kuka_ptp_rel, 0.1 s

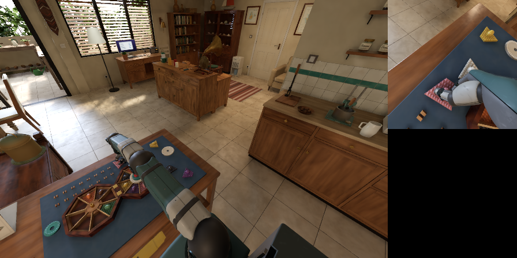R joints -1 78 34 63 94, 783 48 878, 10 60 -79, 3 -80 -60, 0, tips 51 43 119, 21 47 120, 5 40 64. Torso joints 685. Base. Camera 2 113 1650, 57 -55 -61, -70 -72 0

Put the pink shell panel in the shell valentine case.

PTP_REL {A1 0.00, A2 -0.79, A3 0.52, A4 0.27, A5 0.00}
